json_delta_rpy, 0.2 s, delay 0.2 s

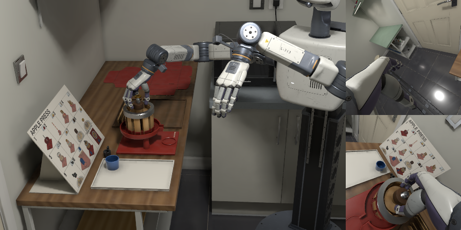R 420 -611 199, 2 2 -100, 87 -50 0, 51, tips 14 14 125, 24 80 125, 6 80 125, -10 40 62, -21 39 56. L 621 -71 417, 0 0 -100, -100 0 0, 96, tips 15 12 123, 21 -106 124, 4 -106 125, -13 -107 122, -28 -104 102. Base. Camera 1753 583 1059, -71 -54 -46, -59 81 -4

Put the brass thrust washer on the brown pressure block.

{"right": {"position": {"x": -0.1, "y": 0.0, "z": 11.5}, "ring": {"ring_x": 0.0, "ring_y": 0.0, "ring_z": 1.0}, "little": {"little_x": -0.1, "little_y": -0.7, "little_z": 1.0}}}
